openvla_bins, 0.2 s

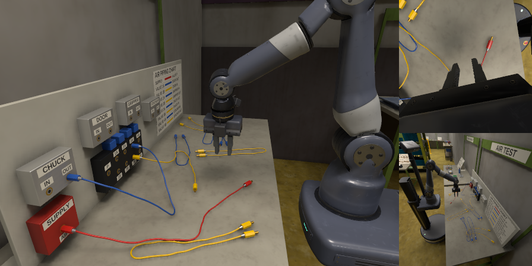R 77 56 765, 7 86 51, 95 10 -29, 30. Base. Camera 458, 0 -93 -37

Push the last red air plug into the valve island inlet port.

163 146 128 149 181 135 70 128 128 128
